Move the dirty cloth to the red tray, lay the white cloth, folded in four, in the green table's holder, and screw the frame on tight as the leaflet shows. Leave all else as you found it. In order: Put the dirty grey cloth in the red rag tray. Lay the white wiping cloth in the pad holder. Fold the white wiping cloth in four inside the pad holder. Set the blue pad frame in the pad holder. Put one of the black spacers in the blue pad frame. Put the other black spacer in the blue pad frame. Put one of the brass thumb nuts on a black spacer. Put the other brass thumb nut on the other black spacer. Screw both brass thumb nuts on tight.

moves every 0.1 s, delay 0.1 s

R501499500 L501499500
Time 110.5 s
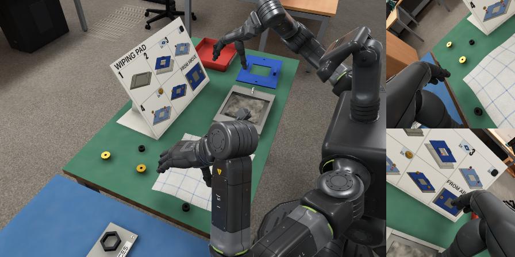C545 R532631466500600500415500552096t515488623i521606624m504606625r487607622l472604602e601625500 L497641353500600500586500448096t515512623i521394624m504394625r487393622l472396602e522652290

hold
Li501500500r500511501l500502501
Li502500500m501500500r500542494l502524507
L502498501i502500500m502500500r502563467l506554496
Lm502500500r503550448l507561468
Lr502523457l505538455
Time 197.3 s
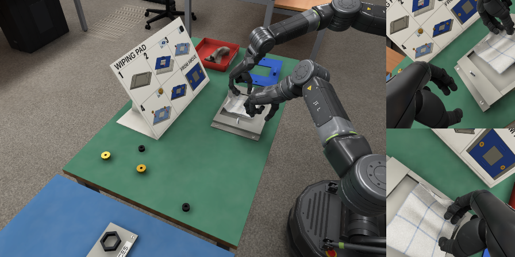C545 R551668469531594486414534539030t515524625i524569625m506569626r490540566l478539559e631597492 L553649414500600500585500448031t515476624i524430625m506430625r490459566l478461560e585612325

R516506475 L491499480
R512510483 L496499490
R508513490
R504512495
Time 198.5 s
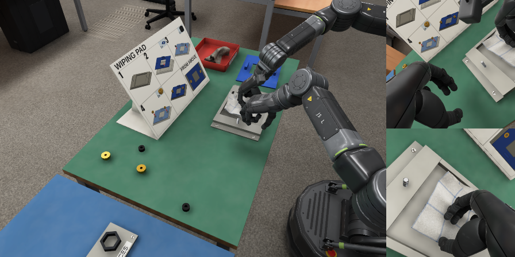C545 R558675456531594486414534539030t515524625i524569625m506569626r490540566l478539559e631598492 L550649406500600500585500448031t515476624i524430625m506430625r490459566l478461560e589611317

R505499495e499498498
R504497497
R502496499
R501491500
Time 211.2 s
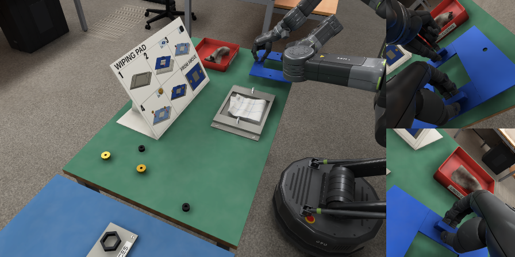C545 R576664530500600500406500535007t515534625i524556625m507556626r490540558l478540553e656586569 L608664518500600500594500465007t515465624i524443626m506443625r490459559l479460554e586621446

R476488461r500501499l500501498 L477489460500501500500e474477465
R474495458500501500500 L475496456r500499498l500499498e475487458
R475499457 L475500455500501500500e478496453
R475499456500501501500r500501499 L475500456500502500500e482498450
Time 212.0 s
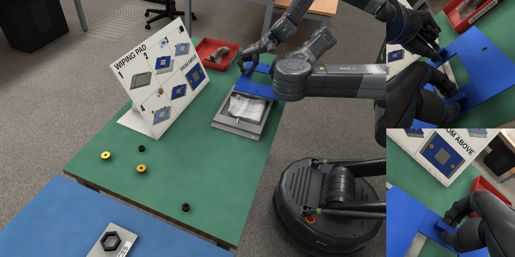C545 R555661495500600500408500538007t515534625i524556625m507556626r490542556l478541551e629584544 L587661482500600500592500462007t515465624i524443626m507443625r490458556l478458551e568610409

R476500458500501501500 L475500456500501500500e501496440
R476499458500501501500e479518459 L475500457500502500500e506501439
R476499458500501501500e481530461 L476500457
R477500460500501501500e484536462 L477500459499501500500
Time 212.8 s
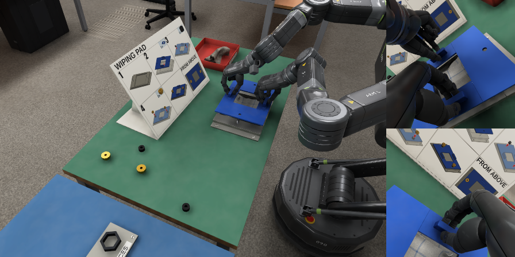C545 R537663464500600500409500541007t515534625i524556625m507556626r490542556l478541551e614602513 L568663451500600500591500459007t515465624i524444626m507443625r490458556l478458551e574608364

R501498500
hold
R501498500500501500500
hold
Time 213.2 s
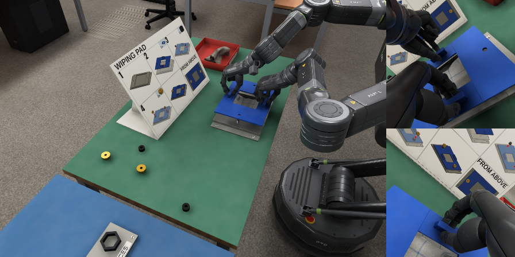C545 R536663464499600500409499541007t515534625i524556625m507556626r490542556l478541551e614603512 L567663451500600500591500459007t515465624i524444626m507443625r490458556l478458551e575608363

L502498501
hold
L502498502
L502498501
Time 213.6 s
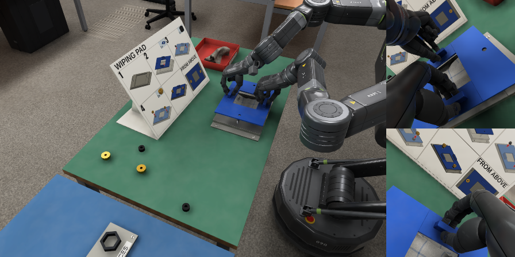C545 R536663464500600500409500541007t515534625i524556625m507556626r490542556l478541551e614603512 L568663451500600500591500459007t515465624i524444626m507443625r490458556l478458551e574608363

hold
hold
R501500502 L501501501
R501503504e500509501 L501503503
R501505504e500513501 L501505503
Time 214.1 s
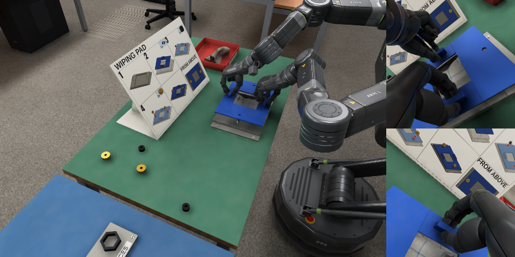C545 R536663464500600500409500541007t515534625i524556625m507556626r490542556l478541551e614603512 L568664451500600500591500459007t515465624i524444626m507443625r490458556l478458551e574609363

R501505503e500512500 L501505502
R501504501e500510498 L501504501
R501503500e500509498 L502503500500501500500
R501501500 L502502500
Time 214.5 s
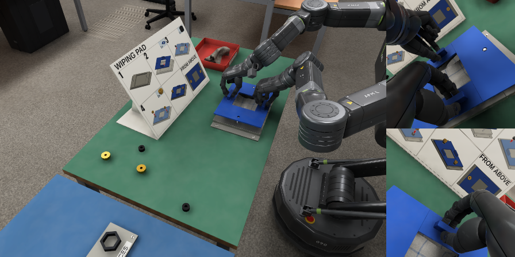C545 R536666465500600500409500542007t515534625i524556625m507556626r490542556l478541551e614608513 L567666452500600500591500459007t515465624i524444626m507443625r490458556l478458551e574610364

hold
hold
hold
R501503501 L502503501
R501509500e501512497 L502509500
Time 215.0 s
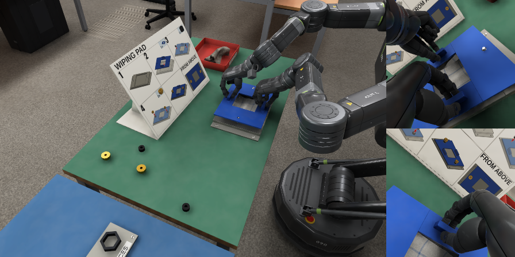C545 R536667465500600500409500541007t515534625i524556625m507556626r490542556l478541551e614609513 L567667452500600500591500458007t515465624i524443626m507443625r490458556l478458551e574611364

R501512500e501516496 L502512500
R501510501e501514497 L502511500
R501505501 L502506501
hold
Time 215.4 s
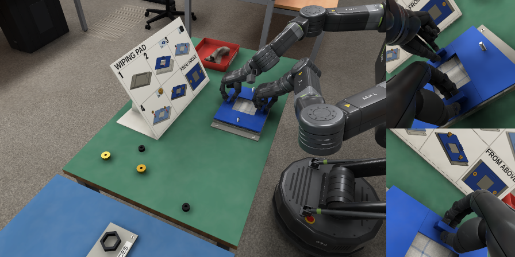C545 R536672465500600500409500541007t515534625i524556625m507556626r490542556l478541551e615614512 L567672451500600500591500458007t515465624i524443626m507443625r490458556l478458551e574613364

hold
L502499500
R501499500t501515495i498494498m499493497r500501500 L502500500t501488496i499507498m499506497
Rt500505498i499498499m500498499 L502499500t500496499i500502499m500502499
Rt500499500i500501500m500501500r500499500 Lt500501500i500499500m500499500
Rt500499500i501501500m500501500r500499500 Lt500501500m500499500
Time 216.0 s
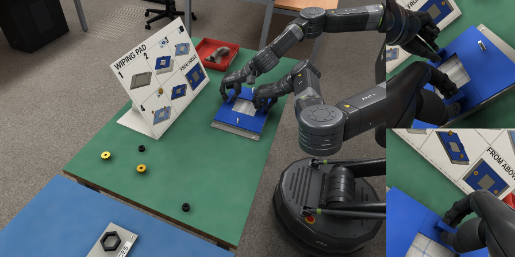C545 R536673465500600500409500542008t515534625i524556625m507556626r490543556l478541551e615615512 L567673452500600500591500458008t515465624i524443626m507443625r490458556l478458551e574614364

Rt500499500i501502500m500502500 Lt500502500i499499500m500499500
Rt500498500i500503500m500503500 Lt500502500i500498500m500498500
Rt500495500i500506500m500507500r500500501l500499501 Lt500506500i500493499m500493499r500501501l500501501
Rt500491499i500511500m500512499r500498503 Lt500511500i500487499m500488499r500503503l500500503
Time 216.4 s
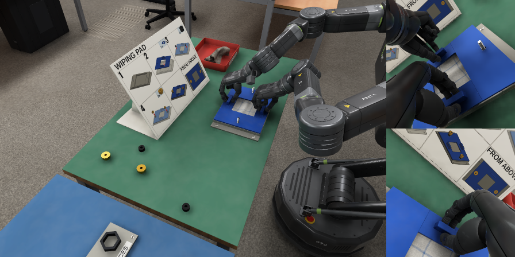C545 R536673465500600500409500542014t515531625i524559625m507559626r490542556l478541551e615615512 L568673452500600500591500458013t515468624i524440626m507440626r490458556l478458551e574614364

Rt500487499i500515500m500515499r500499506l501498505 Lt500515501i500484500m500485500r500501506l500501504
Rt500486499i499515500m500515499l501499504 Lt500514500i500486500m499486500r500501505l501503504
Rt500491500i499510500r500500503 Lt500508500l501502505
Rr500500502l500500504 Lr500500502
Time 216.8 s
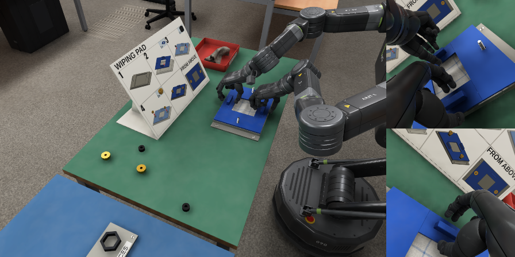C545 R536673465500600500409500542045t515516624i524576625m507577625r490541562l479539555e615615512 L568673452500600500591500458046t515484625i524423625m506423625r491460562l479461556e574614364

Rr500500502 Lr500500502
Rl500500503 Lr500500502l500500502
Rr500500502 Lr500500502
R501498501
R501496501r500500502 L501497501r500500502
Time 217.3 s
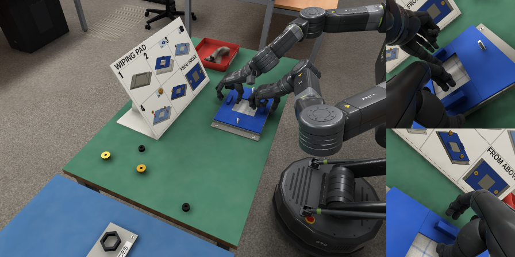C545 R536673465500600500409500542050t515514624i524579625m507579625r490541565l478539559e615615512 L568673452500600500591500458050t515486624i524421625m506421625r491460565l479461560e574614364

R502487501 L501489501
R503476502 L501480501
R507469510 L498473501
R513468521 L493469504
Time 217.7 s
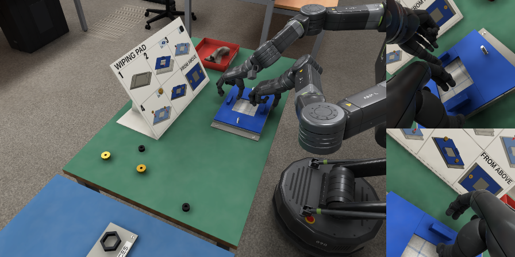C545 R537666466500600500409499541050t515514624i524579625m507579625r490541566l478539559e615613513 L567667452500600500591500458050t515486624i524421625m506421625r491460566l479461560e574612364

R523476537e511486544 L479470512
R531486550e519490556 L467475519
R534492557e525495558 L463481521500499500500
R534492557e531496556 L466484518
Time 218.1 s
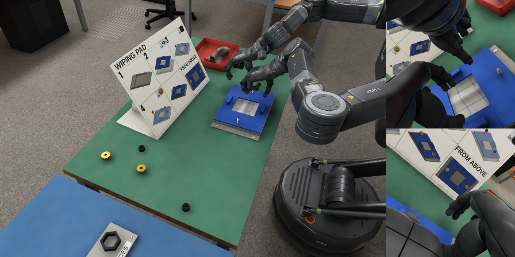C545 R547657483499600500409499542050t515514624i524579625m507579625r490541566l478539559e620607531 L557656457500600500591500458050t515486624i524421625m506421625r491460566l479461560e573606367

R535491555e535496552 L474488513
R536491556500500499500e539495550 L483491508
R535492556e543496546 L493495504500500501500
R535492557e547497542
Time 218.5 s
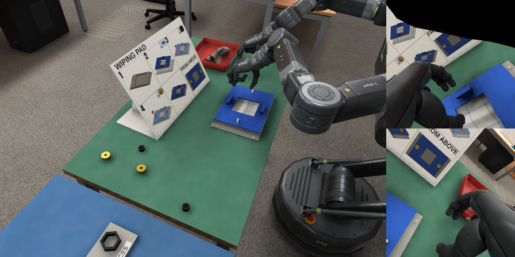C545 R561654507499600500409499542050t515514624i524579625m507579625r490541566l478539559e635605554 L546652462501600500591499459050t515486624i524421625m506421625r491460566l479461560e571604372

R534490556e550496538
R535492556e554496534 L501500500
R534491555e555496528
R534491555e556497523
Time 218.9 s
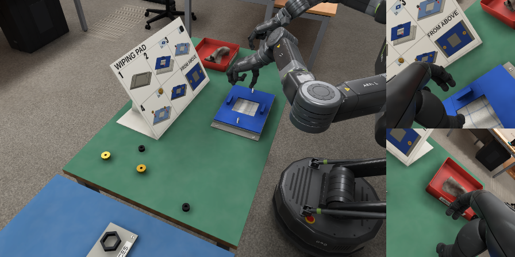C545 R576650531499600500409499542050t515514624i524579625m507579625r490541566l478539559e657604571 L546652463500600500591500459050t515486624i524421625m506421625r491460566l479461560e570604373

R532492551e554498518
R528492546e547498512
R521494535
R515496523
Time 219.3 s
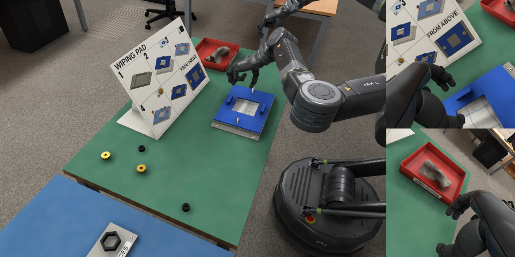C545 R589647552499600500409499542050t515514624i524579625m507579625r490541566l478539559e680602579 L546652463500600500591500459050t515486624i524421625m506421625r491460566l479461560e570604373

R508497511
hold
hold
hold
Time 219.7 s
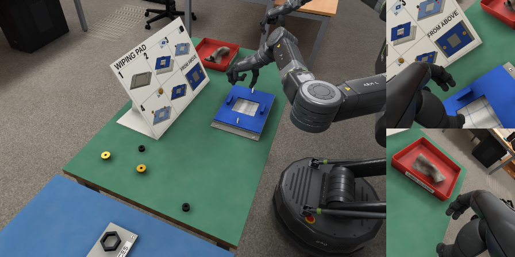C545 R592647557500600500409500541050t515514624i524579625m507579625r490541566l478539559e687602580 L546652463500600500591500459050t515486624i524421625m506421625r491460566l479461560e570604373

hold
L501499499
B503506500
B507517500
B512529499
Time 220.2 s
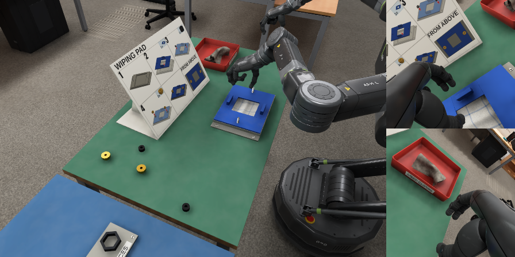C545 R591647557499600500409499542050t515514624i524579625m507579625r490541566l478539559e686602579 L546652463500600500591500459050t515486624i524421625m506421625r491460566l479461560e570604372

B516540499
B519549500
B521555500
B523559499
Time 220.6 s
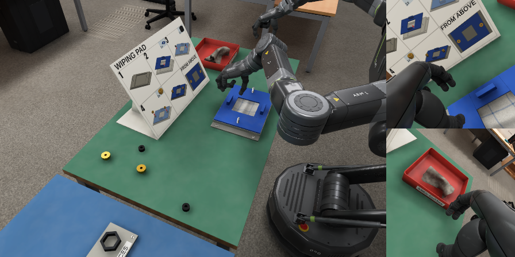C545 R579647544500600500409500542050t515514624i524579625m507579625r490541566l478539559e673602567 L533652450500600500591500458050t515486624i524421625m506421625r491460566l479461560e558604360

B524560499
B523558499
B522553500
B519547499
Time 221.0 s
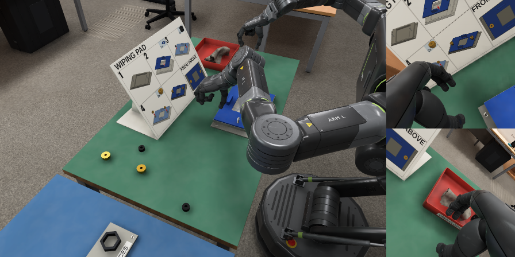C545 R559647526500600500409500542050t515514624i524579625m507579625r490541566l478539559e654602549 L514652432500600500591500458050t515486624i524421625m506421625r491460566l479461560e538604342

R502499501 B515538499
B511528500
B506515500
hold
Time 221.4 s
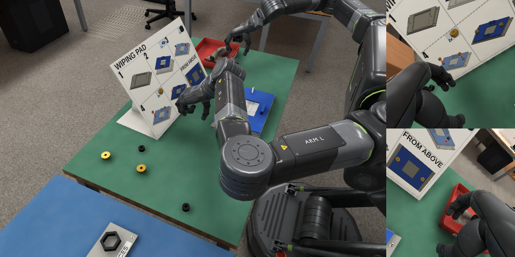C545 R546647513500600501409500542050t515514624i524579625m507579625r490541566l478539559e641602536 L500652419500600500591500458050t515486624i524421625m506421625r491460566l479461560e524604329

hold
hold
hold
hold
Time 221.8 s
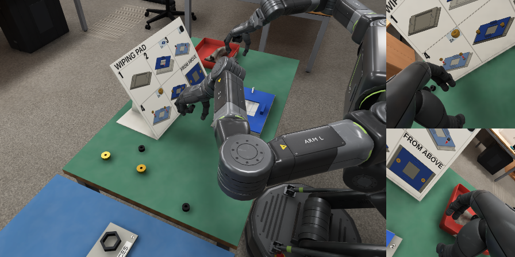C545 R546647513499600500409500542050t515514624i524579625m507579625r490541566l478539559e641602535 L500651419500600500591500458050t515486624i524421625m506421625r491460566l479461560e523604329

hold
hold
hold
L492501497500501500500t500501500i500499500m500499500
